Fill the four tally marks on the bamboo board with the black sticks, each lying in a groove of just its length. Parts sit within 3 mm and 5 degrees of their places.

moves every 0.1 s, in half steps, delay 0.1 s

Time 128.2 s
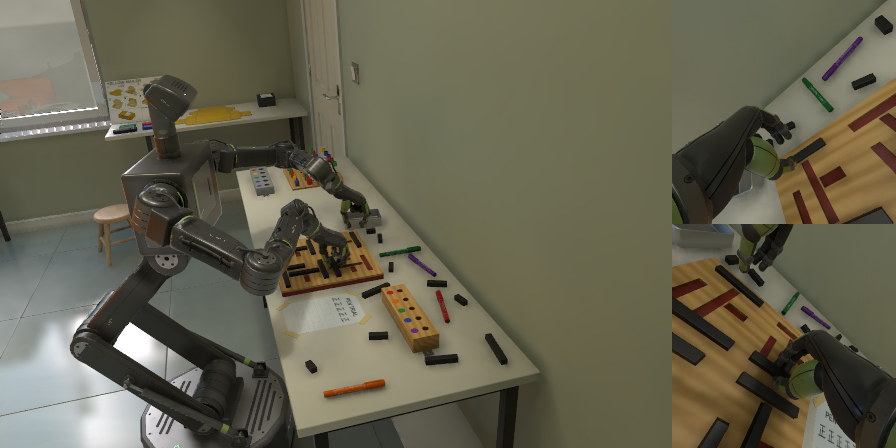C525 R487700609502600500595498530011t515533625i524560626m506559625r490543556l478542551e446657525 L504688652500600500402500482027t515474625i524432626m507433625r490460566l479461559e444646716

R498486499t500495500i500505500m500505500
R498474494t500501500i500500499m499500500
R499468482t500494500i500506500m500506500r500499502l500499502
R496466464500504500500t500496500i500504500r500499504l500499503 L497498497500502500500
R495466435500508500500r500497505l501498505 L496496486500508500500
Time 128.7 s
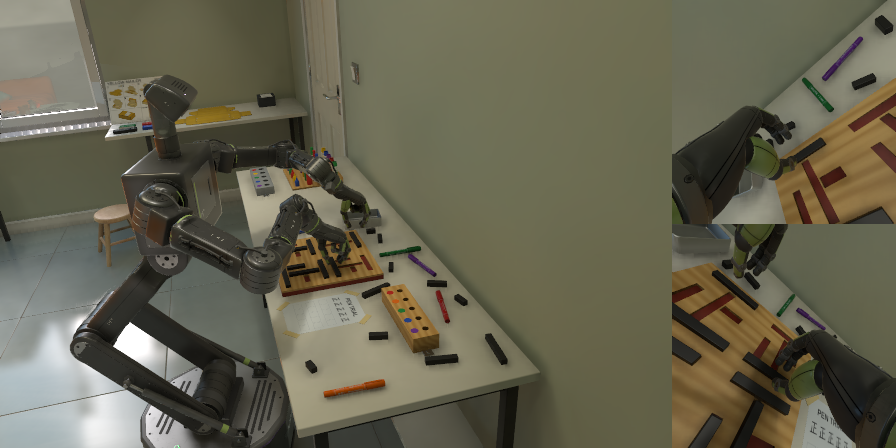C525 R487695606502600500596498529021t515529625i524565625m506564625r490542557l478542552e446655524 L504688653500600500402500482027t515474625i524432626m507433625r490460566l479461559e444646716

R496470414500512500500r500499506l500499503e470476434 L493496473500514500500
R494474400500516500500m500501500l501498504e459476426 L488496456500522500500
R493478396500516500500r500500504e451478426 L485498444500530500500
R492484394501516502500l501499503e444482428 L483498438499536498500
R494488394500516500500r500500502e438480432 L482498434499538498500
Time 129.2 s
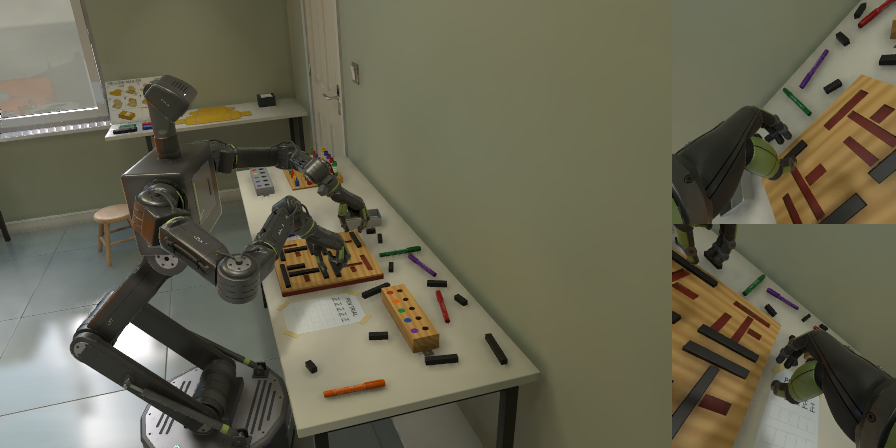C525 R485689582502600500599498517027t515526625i524567625m506568625r490540565l479539558e437650506 L502688642500600500400500502027t515474625i524432626m507433625r490460566l479461559e446647713

R493494396500516500500 L482498432500536500500
R494496394498516501500 L482498434500536500500
R495498396498516501500 L482498434498538501500
R493498396500516500500 L482498434498538499500
R493498396500516500500 L483498436498538499500
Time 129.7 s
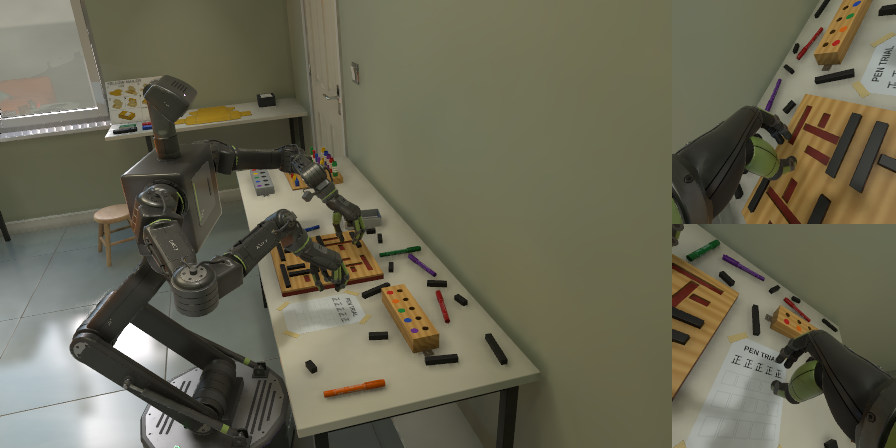C525 R484688552502600500600498501027t515526625i524567625m506568625r490540566l479539559e418645489 L498688624500600500407500537027t515474625i524432626m507433625r490460566l479461559e450648706

R494498394500516500500 L483498436500536500500
R495498396500516500500 L483496436500536500500
R493498396500516500500 L482498434498538499500e518494466
R493498396500516500500 L483498436498538499500
R495496396499516498500 L483496436498538501500
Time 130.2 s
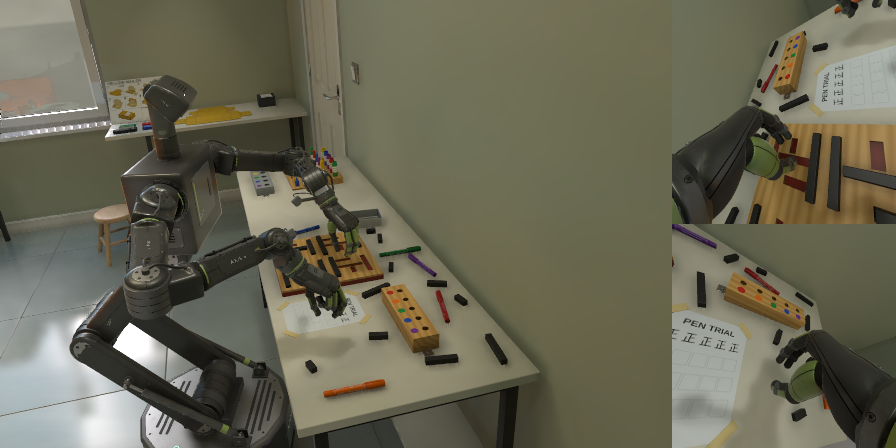C525 R483688523502600500599498486027t515526625i524567625m506568625r490540566l479539559e398639480 L493688606501600500426501567027t515474625i524432626m507433625r490460566l479461559e455648697

R495496396498516499500 L483498436498538501500
R493498398498516501500 L483498436498536499500
R493496398500516500500 L483498436499536498500
R495496398500516500500 L483498436499538498500
R495496396500516500500 L483496436498538501500
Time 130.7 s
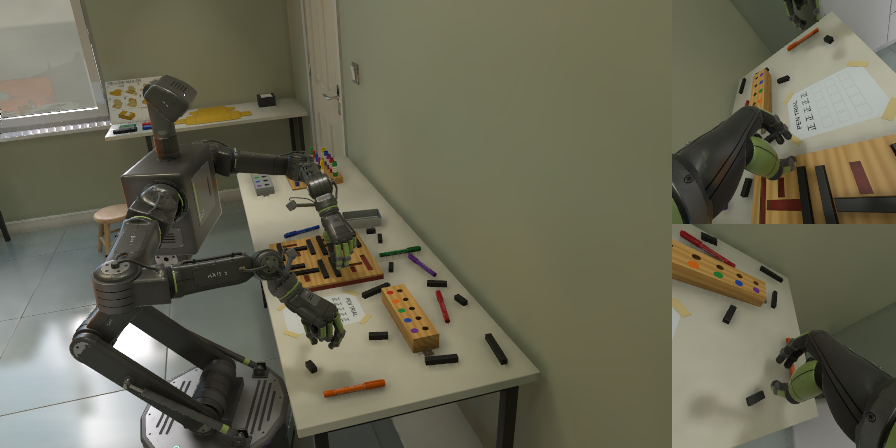C525 R482688494502600500596498472027t515526625i524567625m506568625r490540566l479539559e385633477 L489688587500600499454501589027t515474625i524432626m507433625r490460566l479461559e460648684

R493496396499516498500 L483496438498536501500
R493496396498516499500 L483498436498536499500
R494496400498516501500 L482498439498536499500
R495498410500514500500 L483498444500534500500
R494498425499512498500 L487496452500528500500
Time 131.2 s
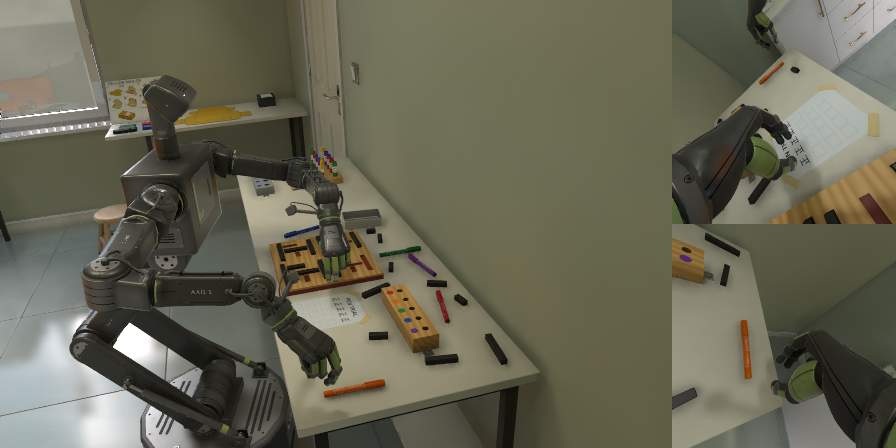C525 R480688466501600500591499458027t515526625i524567625m506568625r490540566l479539559e381631477 L485688570500600498487502599027t515474625i524432626m507433625r490460566l479461559e462648668

R495496443 L491496465498522499500
R496496462 L492498477498514499500
R499496482 L495498491500508500500
L498498499
R499496502
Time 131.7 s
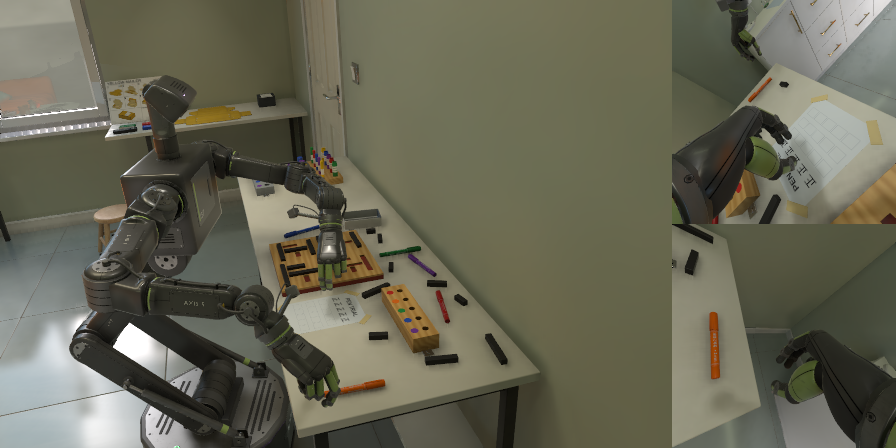C525 R480688454502600499589498454027t515526625i524567625m506568625r490540566l479539559e382631477 L483688562499600498502502600027t515474625i524432626m507433625r490460566l479461559e462648657

hold
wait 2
R499496504 L499498504
R498496507
hold
hold
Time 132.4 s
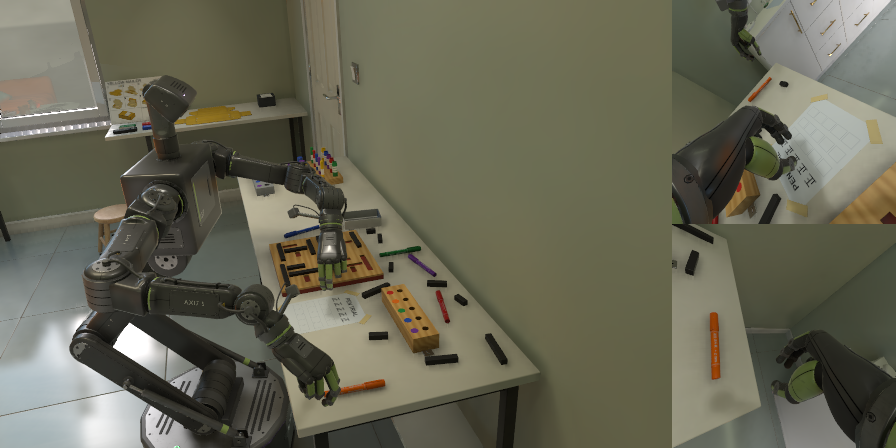C525 R480688454502600499589498454027t515526625i524567625m506568625r490540566l479539559e382631477 L483688562499600498502502600027t515474625i524432626m507433625r490460566l479461559e462648657

hold
B500498503
B502493512
B505485526
B508478539
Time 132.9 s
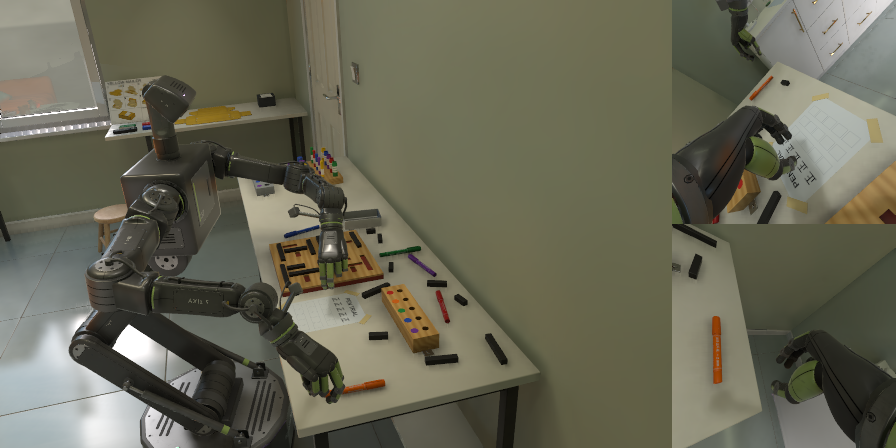C525 R484687456502600499590497456027t515526625i524567625m506568625r490540566l479539559e384631476 L485688564500600498500502600027t515474625i524432626m507433625r490460566l479461559e461648657

B510471550
R502500499 B512466559
B514462567
B515459572
B516458575
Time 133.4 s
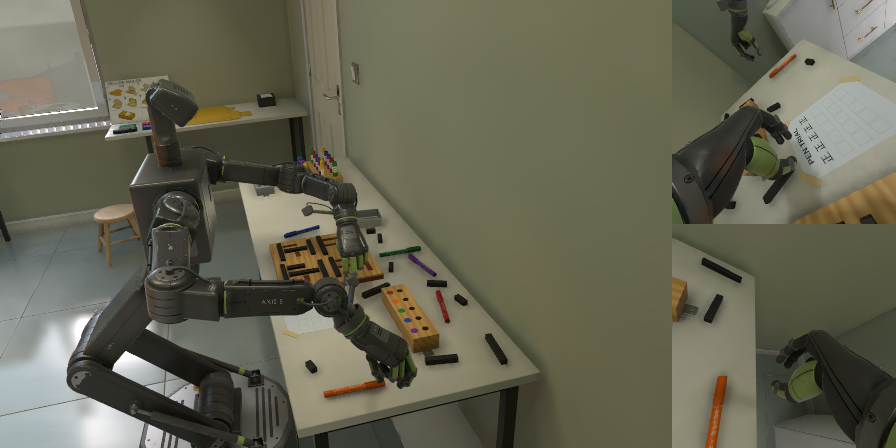C525 R521688465502600500597498477027t515526625i524567625m506568625r490540566l479539559e416631465 L499688571500600498478502598027t515474625i524432626m507433625r490460566l479461559e456648658

B516458574
B516460571
B514463566
B512467559
L495496503 B510472549
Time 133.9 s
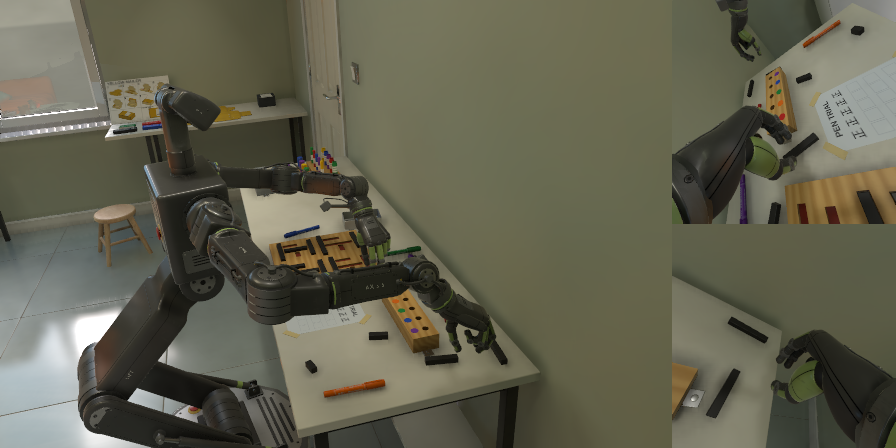C525 R563688489502600500600498503027t515526625i524567625m506568625r490540566l479539559e463631460 L514688584500600498453502588027t515474625i524432626m507433625r490460566l479461559e449648657

B507479537
B504486525
B502494511
hold
hold
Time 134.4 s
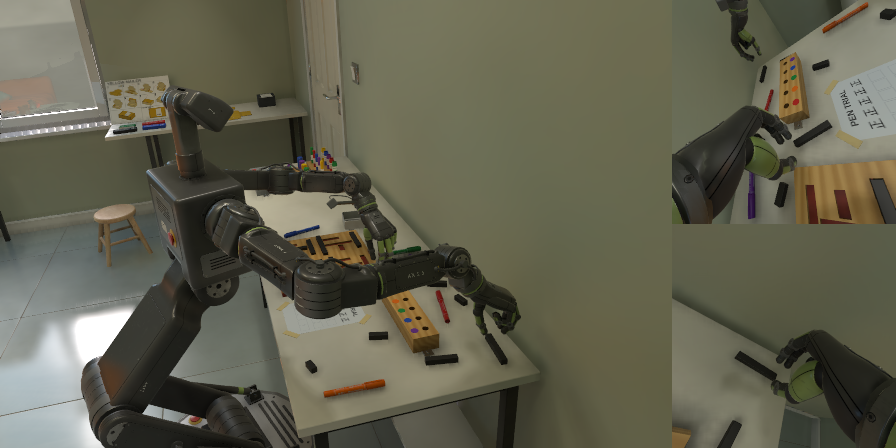C525 R577688500502600500599498513027t515526625i524567625m506568625r490540566l479539559e484631462 L518688591500600498444502583027t515474625i524432626m507433625r490460566l479461559e445649657

hold
hold
R499510490 L500508492
R496520485 L500516485
R495522483500502500500 L500518484500502500500
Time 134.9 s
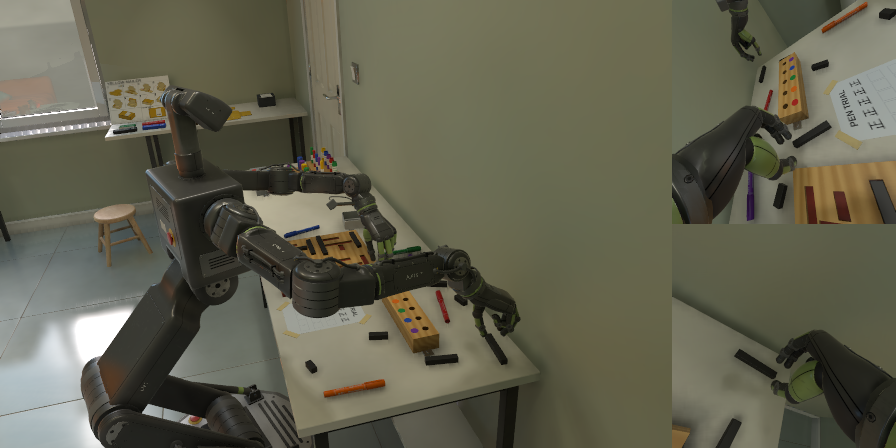C525 R577689499502600500599498513027t515526625i524567625m506568625r490540566l479539559e483631462 L518689590500600498445502583027t515474625i524432626m507433625r490460566l479461559e446649656

R496518485 L500514484
R495510491 L498508492
L498502499
hold
hold
R508508521 L497510488e504496493
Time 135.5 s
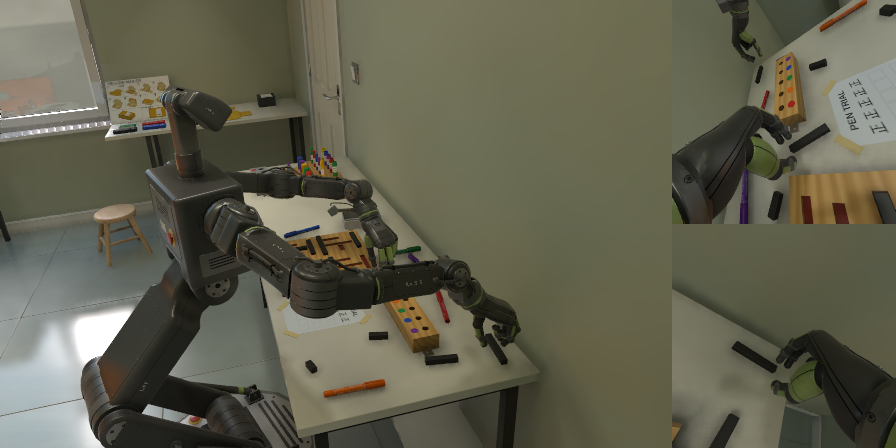C525 R576693496502600500599498513027t515526625i524567625m506568625r490540566l479539559e483631461 L518692587500600498445502584027t515474625i524432626m507433625r490460566l479461559e447651653

R517522541 L495524474e509490487
R520528553 L496528470499498498500e512490484
R519526547 L497530474e510492485
R510528530 L496532485e507502486
R503530510 L497532495
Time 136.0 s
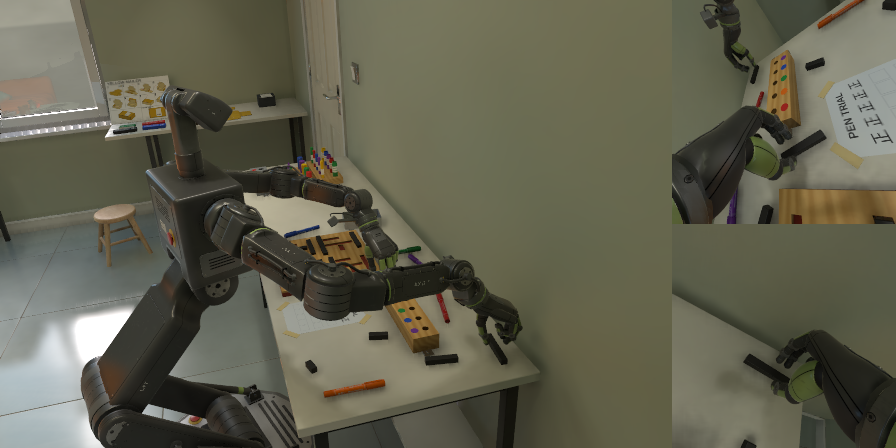C525 R581699506502600500599498513027t515526625i524567625m506568625r490540566l479539559e489636467 L518699581501600498445502583027t515474625i524432626m507433625r490460566l479461559e448649651

R498530501 L495530497
R496524499 L498524499
R496512501 L498512501
hold
hold
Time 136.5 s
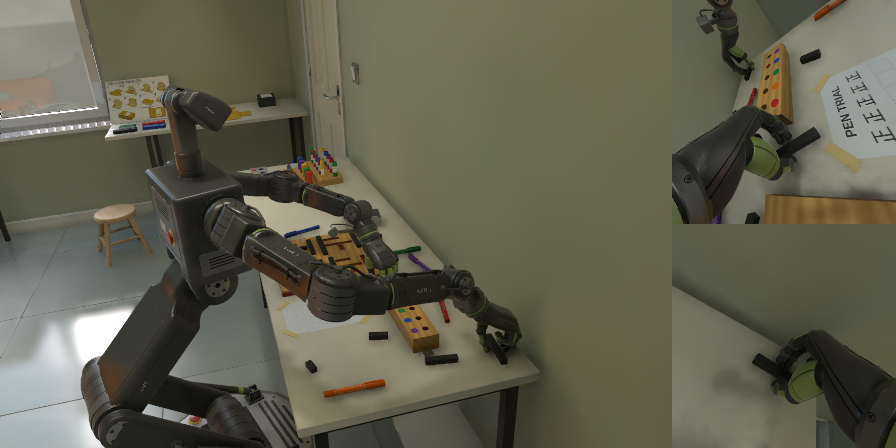C525 R581706507502600501599498513027t515526625i524567625m506568625r490540566l479539559e490639469 L518705580501600498445502583027t515474625i524432626m507433625r490460566l479461559e448652649

hold
R498496501t501500499 L499498502t500501500
R498490501 L499492502
Rt500506500i499495500m500495500 L498490501t500495500i500506500m500504501
Rt500504500 L496492501
Ri500495500 Li500506500m500505500
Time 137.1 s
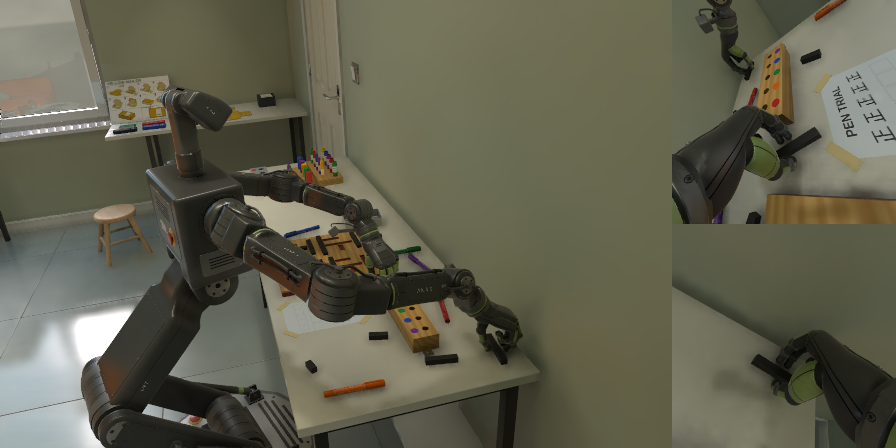C525 R582705507502600500599498513025t515527624i524567625m506567625r490540566l479539559e490638469 L518705580501600498445502583026t515474625i524434626m507433625r490460566l479461559e448651649

Rt500504500i500495500m500495500 Lt500495500i500506500m500506500
Ri500495500m500495500 Lt500496500i500506500m500506500
Ri500495500m500495500 Lt500495500i500506500m500506500
Rt500499500i500499500m500498500 Lt500498499i499503499m500502499
Rt500507498i499497499m500498499 Lt501491497i499504498m499503498r500500499l500500499
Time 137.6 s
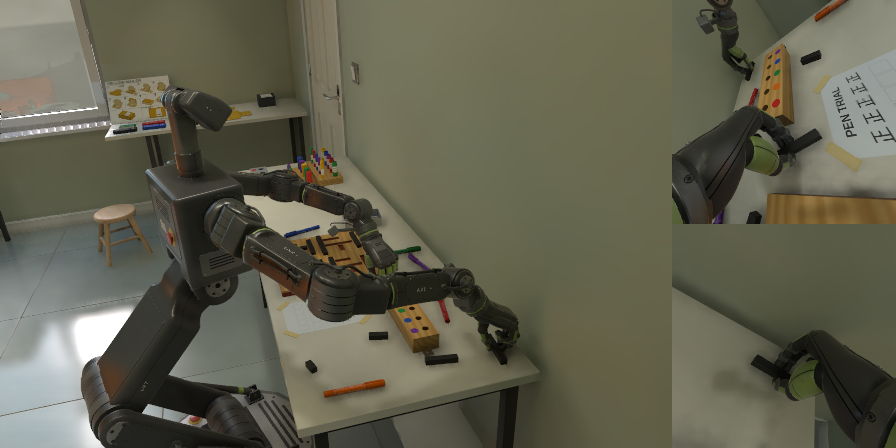C525 R582705507502600500599498513013t515532625i524559626m506559626r490540566l479539559e490638469 L518704580501600498445502583012t515468625i524442626m507441626r490460566l479461559e448651650

Rt501514496i499495498m500496498r500500497l500501498 Lt501484495i498507497m499506497r500500497l500500497
Rt502519494i499492497m500493496l501500497 Lt502481493i498509496m499508496l501500497
Rt502517494i499492497r500500497l501500497 Lt502482494i498509497r500500497
Ri498491497m500492496r500500497l501501498 Li498510497r500500497l501499498
Rr500500497l501500498 Ll500500498
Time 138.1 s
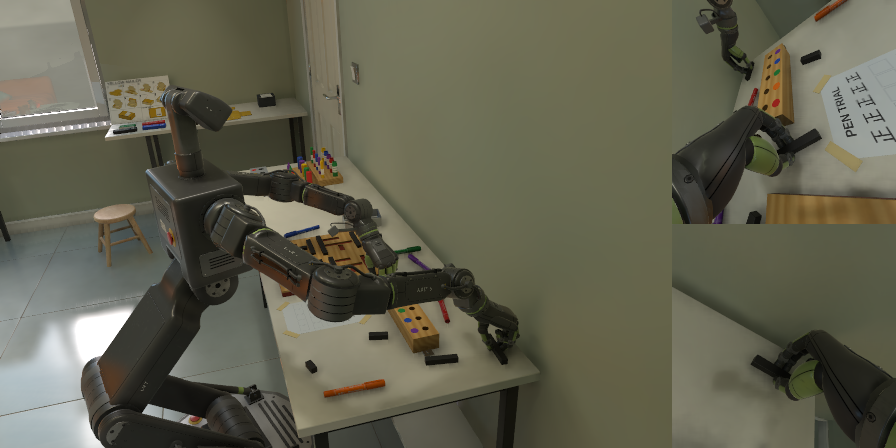C525 R582705507502600500599498513010t515534624i524558625m506559625r490540563l479539557e490638469 L518704580501600498445502583010t515466624i524442626m506441625r490460563l479461556e448651650

Rl500500498 Lr500500497l500500498
Rt502516495r500500497l500500498 Lr500500497l500500498
R498492501 L498494501
R498482501r500501497l500501498 L498486501r500499498l500499498
R494472508 L496474507
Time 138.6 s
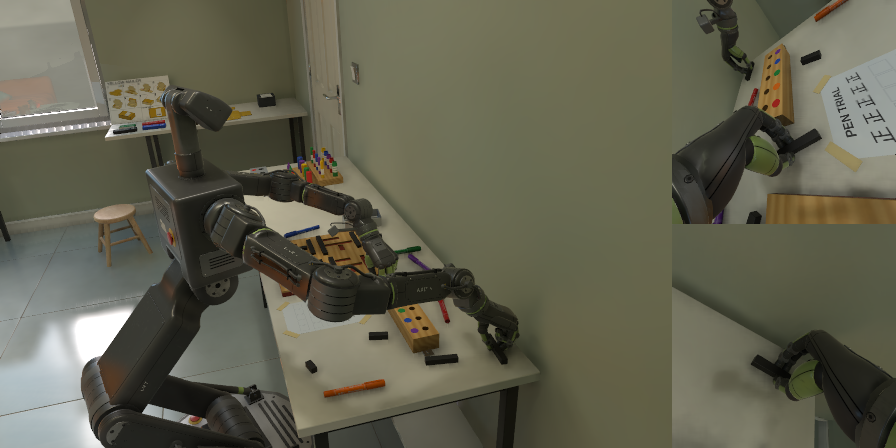C525 R582704507502600500599498513010t515534624i523559625m507559625r490540559l479540554e490638468 L518704580501600498445502583010t515467624i523442626m506441625r490460559l479460553e448651650

R484462519 L491466519499502498500
R473454538499500498500i499491497r499501499l500501499 L483460538499506496500r499499499l500499499
R458452559499498496500 L476456558497508497500
R449452574499498496500 L470454574495510495500e467486563
R445452579499498496500r500501499l500501499 L468458583495512495500r500499499e459490565
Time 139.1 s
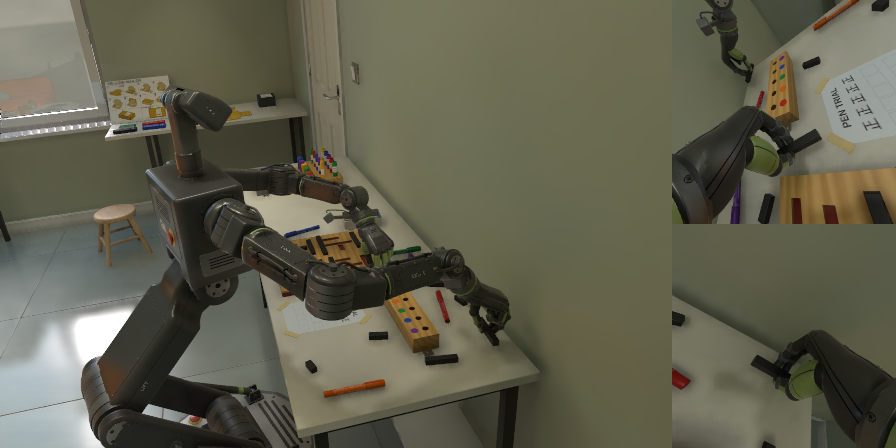C525 R576695515504600500599496513010t515534624i524558625m507559625r490542557l478541552e489636467 L515695588503600497448504585010t515467624i523442626m506441625r490459557l478458552e445648658

R442458584499498496500 L467460587495512495500e454494562
R440468586499498496500 L466466590495512495500e450498559
R441478588499498496500 L465476592495512495500e448504553
R439488591499496496500 L463488593495512495500e446510547
R439494591499496496500 L465500592495512495500e446516539
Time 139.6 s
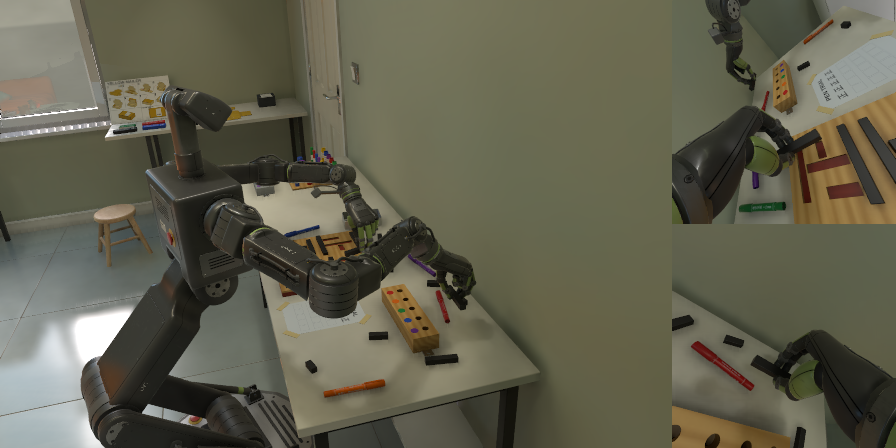C525 R561686537508600499599492515010t515534624i524558625m507559625r490542556l478542551e491637469 L507686612508599491458511590010t515467624i523442626m506441625r490458556l478458551e431647676

R437498591499498496500 L465508594495512495500e447514535
R439500589499498496500 L465514594495512497500
R437500589499498496500e539528562 L465516592495512497500
R437498589499498496500e541528574 L468518583495512495500
R437498591499496496500e538532581 L474520571495510497500
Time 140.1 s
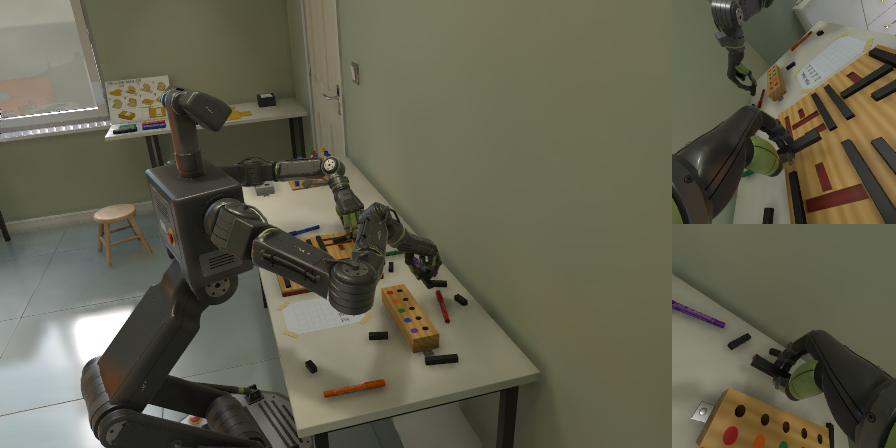C525 R545685562512599499598488517010t515534624i524558625m507559625r490542556l478542551e501644482 L498688637511598485469517593010t515467624i523442626m506441625r490458556l478458551e416651685

R439500591499496496500e535532592 L479520553496508499500
R439498589499498496500e532528595 L485518535498504499500
R439502589499498496500e525528601 L491512521
R439506589498498494500e516530607
R438514587498498494500e508528608
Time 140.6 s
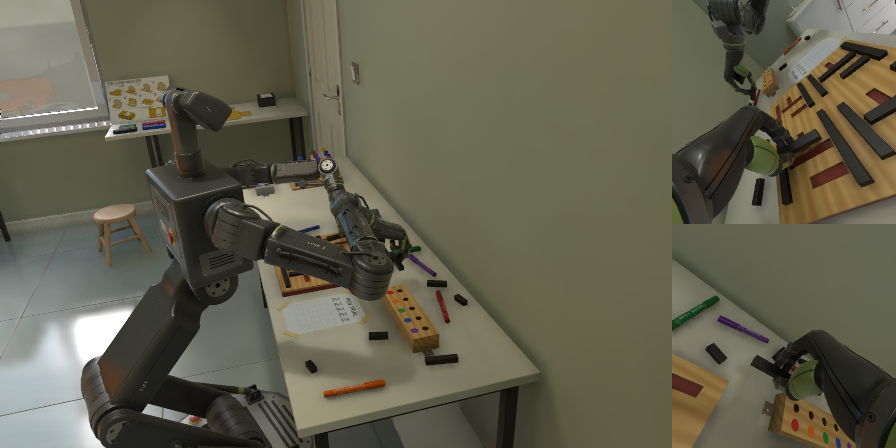C525 R529685587517599498597484519010t515534624i524558625m507559625r490542556l478542551e510652507 L493693650512597481475522594010t515467624i523442626m506441625r490458556l478458551e411654687

R440518586501498496500e499526606 L498498499
R445520581501498496500e492522595
R452522569499496496500
R463522554
R474520536t503517495m499492497r500501500
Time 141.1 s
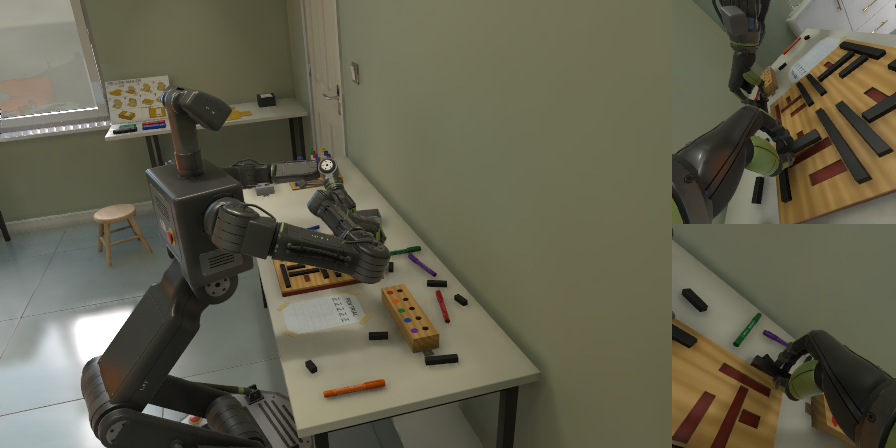C525 R514691609521598498596480522010t515534624i524558625m507559625r490542556l478542551e509658534 L493693650512597481475521594010t515467624i523442626m506441625r490458556l478458551e410653687

R484514519502500499500
R493506506
hold
hold
hold
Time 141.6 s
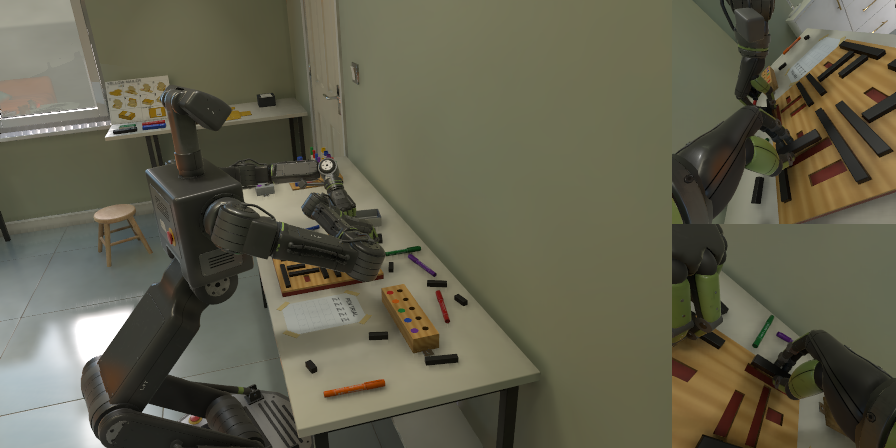C525 R511694615522598498595479522010t516534624i524559626m507559625r490543556l478542551e507661540 L493694650512598481475521594010t515467624i523442626m506441625r490458556l478458551e410654687

hold
L499498496
R501498496
L499498496
hold
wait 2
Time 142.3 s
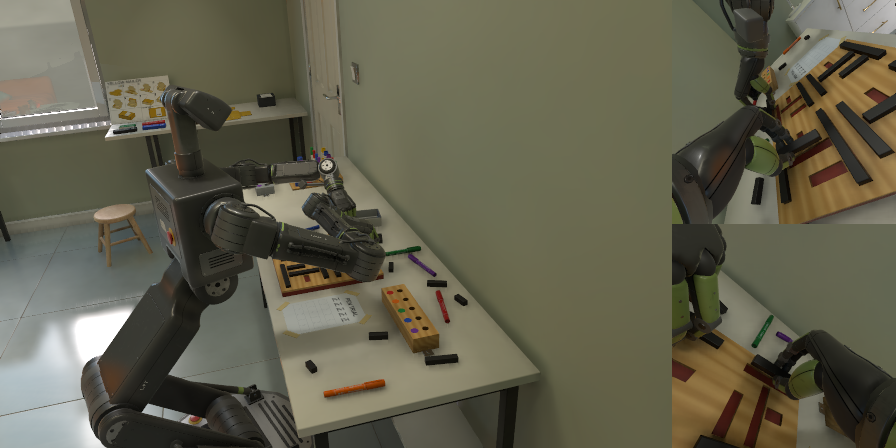C525 R511694614522598498595479522010t516534624i524559626m507559625r490543556l478542551e507661540 L493694650512598481475521594010t515467624i523442626m506441625r490458556l478458551e411654687

R497510497499498496500
R497520495500496494500
R498520494
R499516496
R499508498
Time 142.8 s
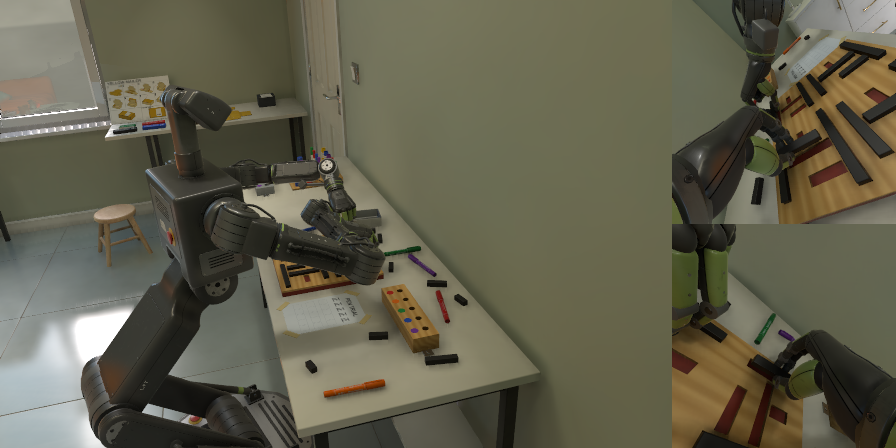C525 R511698614524597499594477524010t516534624i524559626m507559625r490543556l478542551e506663538 L493694650512598481475521594010t515467624i523442626m506441625r490458556l478458551e411654687

R498504501
R497502503502500501500
R497502505504500501500
R500502500507500502500
R499502498510500506500 Lt501483494i499511496m500507497r500499499
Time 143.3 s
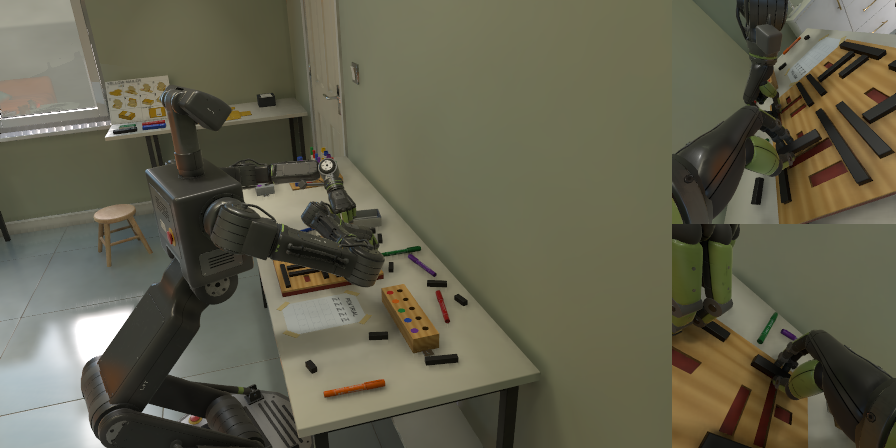C525 R510700615524597501594477523010t515534624i524558626m507559625r490543556l478542551e506664538 L493694650512598481475521594010t515467624i523442626m506441625r490458556l478458551e411654687

R495500497506500509500
R493502498501500512500e503496495
R499502498497500519500
R506500500494500524500
R506500500495500520500
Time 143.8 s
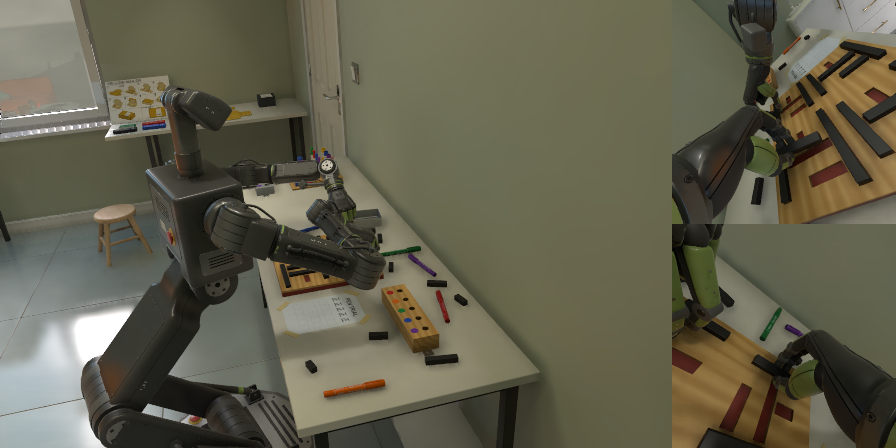C525 R510700614511599503597488522010t516534624i524559626m507559625r490543556l478542551e506664535 L493694650512598481475521594010t514467624i525443626m507441625r490457556l478458551e411654687

R504498499497500513500
hold
hold
R499500498500500500500 Lt503483494i497509496
hold
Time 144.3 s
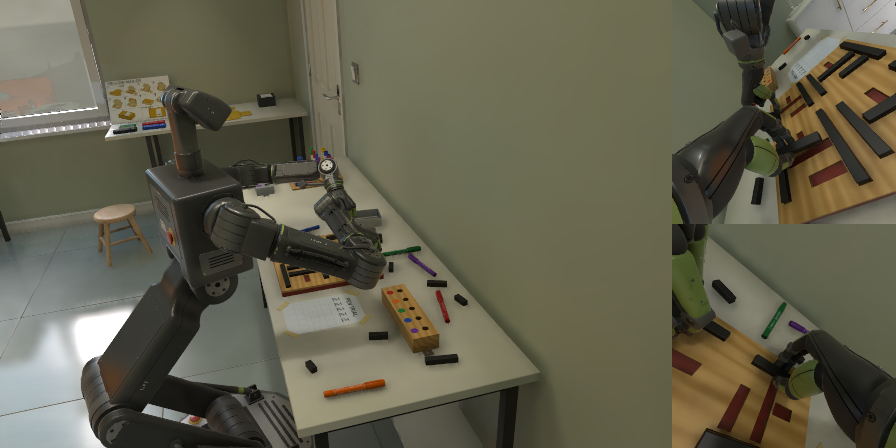C525 R511701614503600501597497522010t516534624i524558626m507559625r490543556l478542551e507663535 L493694650512598481475521594010t514467624i525443626m507441625r490457556l478458551e411654687

Rt502513496i499493498m499494498
Rt501504499i500498499m500498499
R501498498t500499500i500501500m500501500
R499498498t500497500i500504500m500503500
R500496500t500496500i500506500m500506500
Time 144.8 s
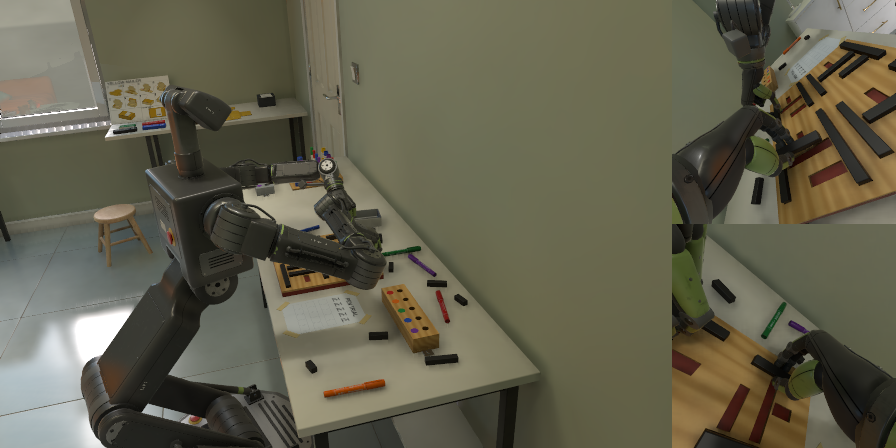C525 R511701614503600501597497522013t516532625i524559625m506560625r490543556l478542551e507663535 L493694650512598481475521594010t514467624i524443625m507441625r490457556l478458551e411654687

R498486499t500496500i500507500m500506500r500498503l500498503
R501476496t500496500i500506500m500505500r500497504l500499503 Lt504483495m499508497
R508472490500494500500t499497500m500504500r500498507l501498506
R519472485500488500500l501499503
R531474475500478500500r500500504
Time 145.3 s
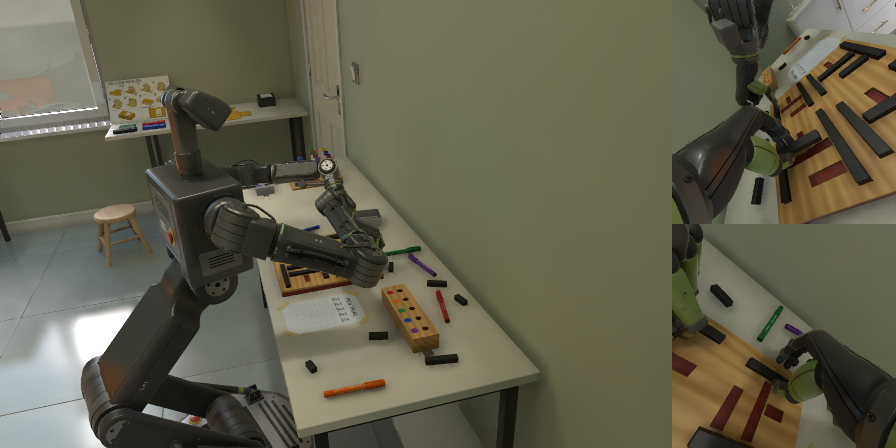C525 R512696613503600501597497525026t515526625i524567625m506567625r490540562l478540555e508662534 L493694650512597481475521594010t515467624i524443625m506441626r490457556l478458551e411654687

R541476468500468500500r500500502l500500502
R549482460500464500500r500500502
R555484456500464500500r500500502e506468414
R557486456502464499500l500500502
R557488456500464500500
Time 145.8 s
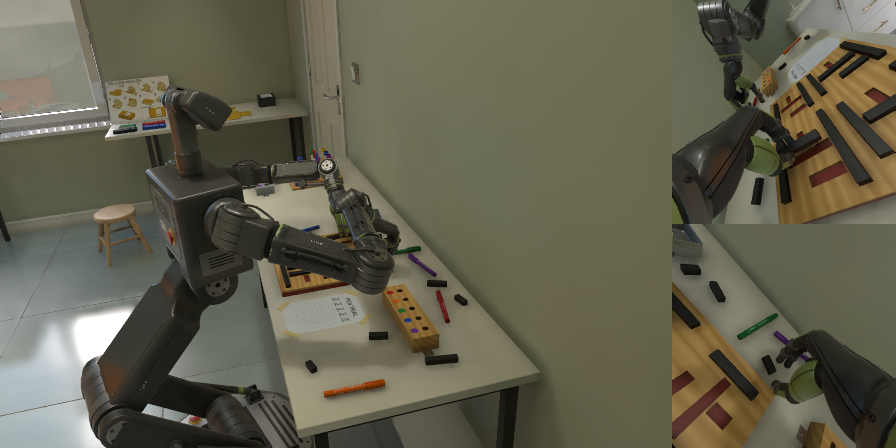C525 R525691604502600501585498553027t515526625i524568625m506568625r490540566l478540558e510655516 L493694650512598481475521594010t515467624i524443625m506442626r490457556l478458551e411654687

R558492455500462500500
R558494455500462500500l501499501
R558496453500464500500
R558496455502464499500
R558496455502462499500
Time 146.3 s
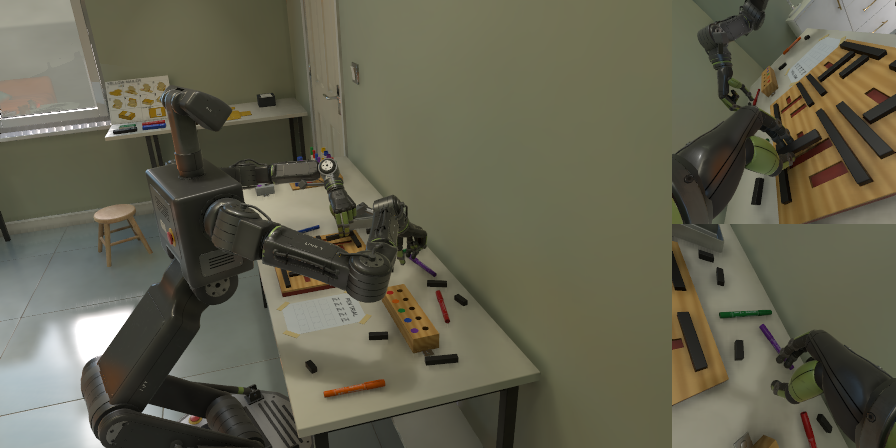C525 R541690592501600501561498579027t515526625i524568625m506568625r490540566l479539560e508649498 L493694650512598481475521594010t515467624i524443625m506442626r490457556l478458551e411654687

R558498455500462500500
R557498458499462498500
R553500459501464498500
R545504465501468498500
R536508472499472498500
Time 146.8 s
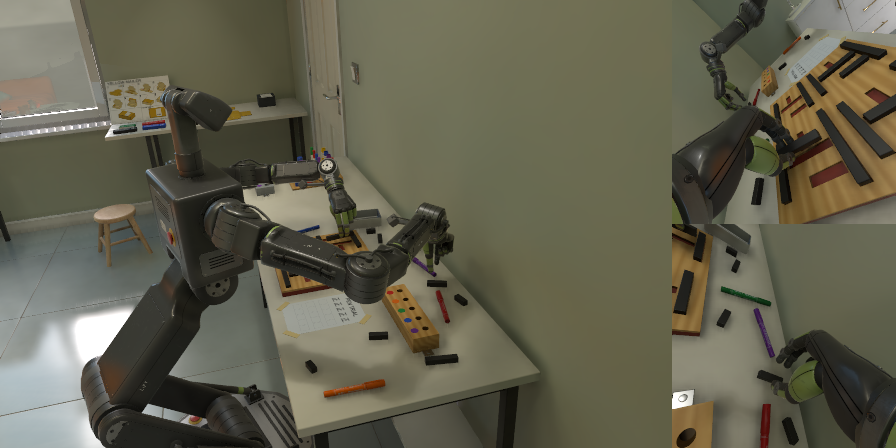C525 R557691580501600502532497595027t515526625i524568625m506568625r490540566l479539560e507647494 L493694650512598481475521594010t515467624i524443625m506442626r490457556l478458551e411654687

R526510481498480499500
R517508485500488500500
R506504492
R499500498
hold
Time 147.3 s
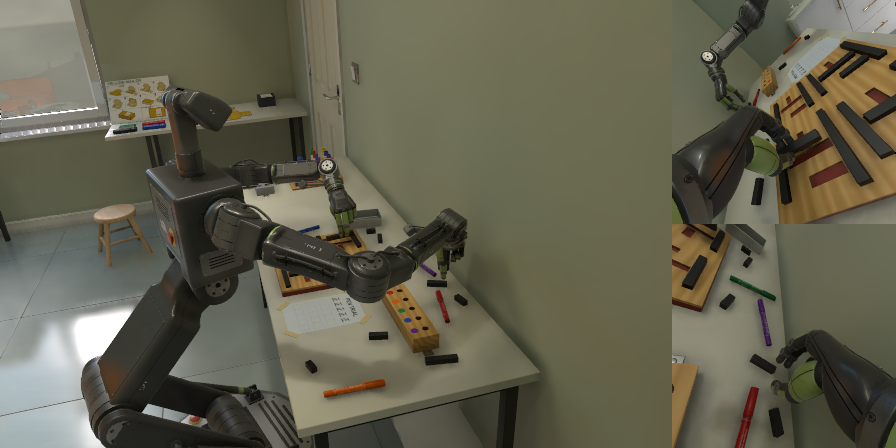C525 R563693576500600503519497598027t515526625i524568625m506568625r490540566l479539560e508648497 L493694649512598481475521594010t515467624i524443625m506442626r490457556l478458551e411654687

hold
hold
hold
R497496503
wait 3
R490510511 L495502503498502499500
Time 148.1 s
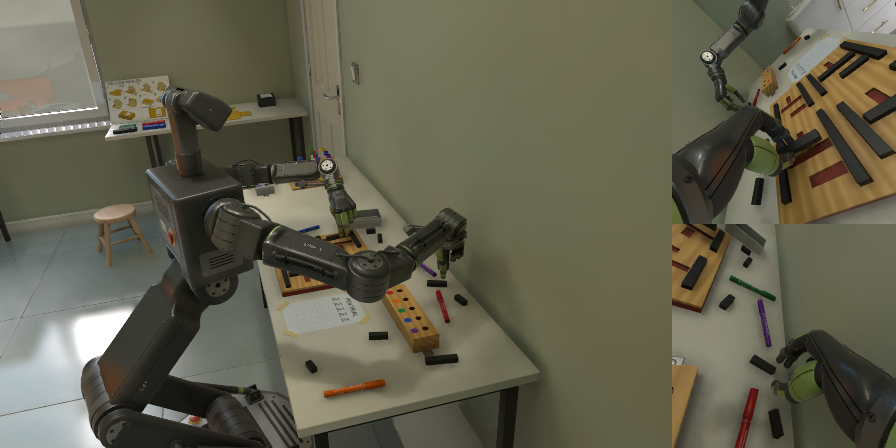C525 R563693576500600502519498598027t515526625i524568625m506568625r490540566l479539560e508648498 L493694650512598481475521594010t515467624i524443625m506442626r490457556l478458551e411654687

R483524523498500499500e503504512 L491508506
R481530528 L491512505498500499500
R484526527500500500500 L494512502
R488532516 L498512501t502482494
R495532505 L498512501
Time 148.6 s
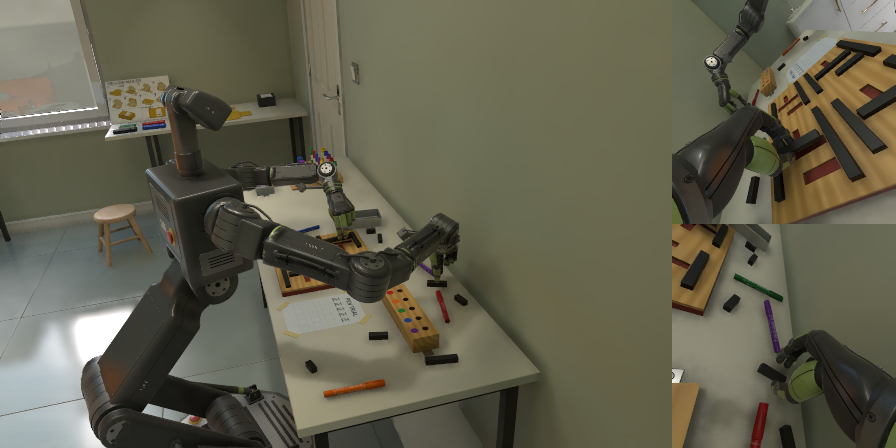C525 R559700582500600502519498598027t515526625i524568625m506568625r490540566l479539560e508650500 L492697650513597480475523594010t515467624i524443625m506442626r490457556l478458551e409655687

R498530499 L498510499501500502500
R498524499
R498512501 L498500501
hold
hold
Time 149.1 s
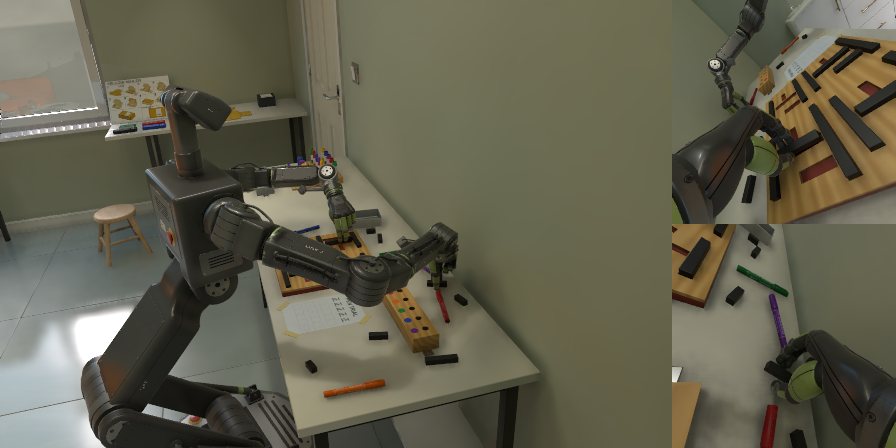C525 R559706582500600502519498598027t515525625i524568625m506568625r490540566l479539560e507653501 L492699650512597480475523594010t514467624i524443625m506441626r490457556l478458551e410656686

hold
R498498499t500501499 L495498497
R498492499t500507500i499495500m500495500 L491500498499500504500
Rt500506500 L494502500498500509500
R498492501i500494500m500495500 L498504501499500513500
Rt500505500i500494500m500495500 L499504502505500511500
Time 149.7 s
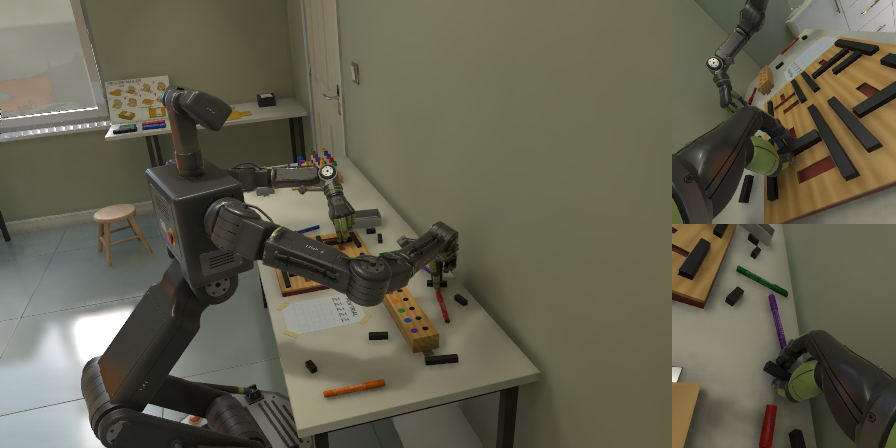C525 R559705582500600501519499598020t515530625i524564626m506565625r490540566l479539560e507652501 L491699650509597479474523594010t514467624i524443625m506441626r490457556l478458551e410656686

Rt500505500i500495500m500495500 L497502505512500505500
Rt500505500i500494500m500495500 L498502501520500505500
Rt500504499i500497499m500498499 L499502496524500506500
Rt501510497i499495498m500496498r500500498l500501498 L498502494520500505500
Rt502517494i498493497m499493496r500500497l500500497 L498502494513500503500
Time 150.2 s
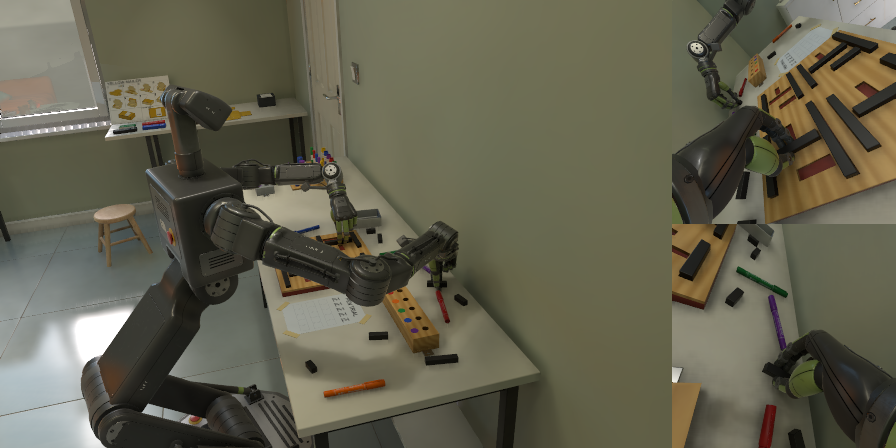C525 R559705582500600502519498598012t515532625i524559626m507560626r490540566l479539560e507652501 L491700651502600492473508596010t514466624i524442626m506441626r490457556l478458551e414653686

Rt502519493i498492497m499492496l501500497 L499500496506500500500
Rt502519493i498490496m499491496r500500497l501500497 L498500499
Rr500500497
Rt502518494l500500498
Ri499490497r500500497l500500498 Lt502487496i499507498m500506497
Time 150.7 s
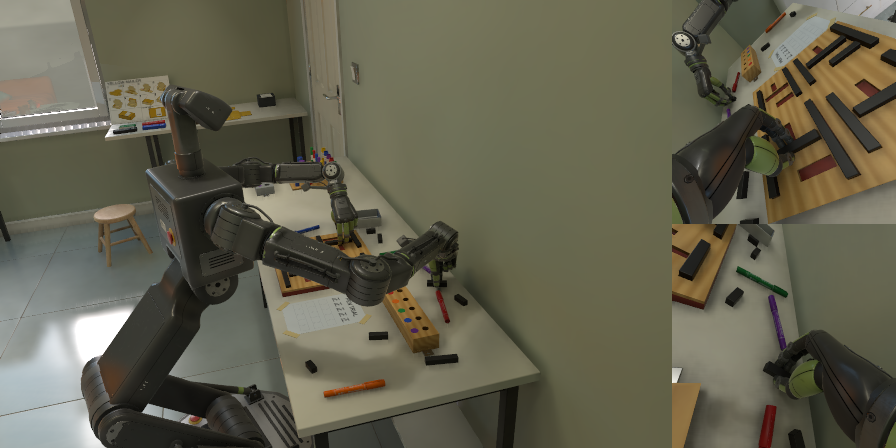C525 R559705582500600502519498598010t515534624i523559625m506559625r490540562l479539556e507652501 L491700650500600498473502596010t515467624i524442625m506441626r490457556l478458551e415652685

R498488501 Lt501495499i500503499m500502499
R496478501r500501497l500501498 L498498501t500501500i500499500m500499500
R486466510499498498500 Lt500503500i500497500m500497500
R473458524501496498500 L496496501t500505500i500495500m500495500
R456452543503494497500r499501498l500501498 L498488501t500505500i500494500m500494500r500502504l501502502
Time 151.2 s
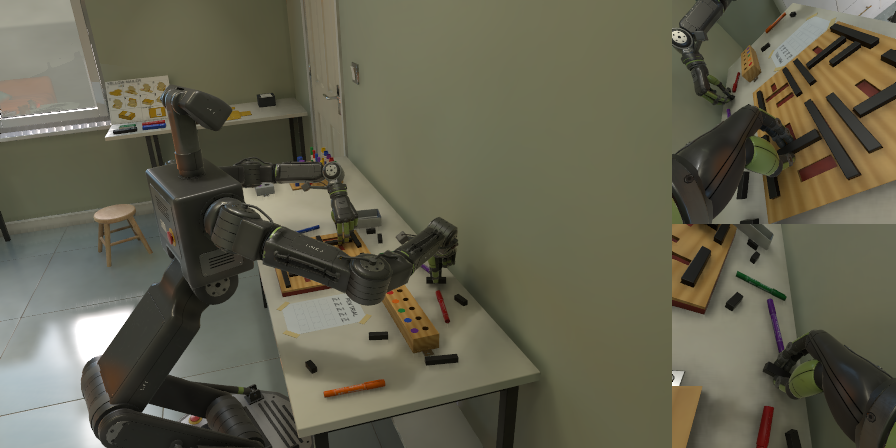C525 R558701583501600502518498598010t515534625i524559626m506559625r490541558l479540553e508651500 L492700650500600498473502596014t514468624i524440626m506439626r490457556l478458551e415652685

R439450558503490497500e509484512 L497476503t500505500i500494500m500495500r500501504l501503503
R431452566503488497500 L489466511i500495500m500496500r500502507l500502505
R425456570505488497500r500502499l500501499 L474462528l500501504e480478518
R422464573505488497500 L457462547500500500500r500500504e462472527
R421474575505488497500 L438464564t501500500r500500502l501500502
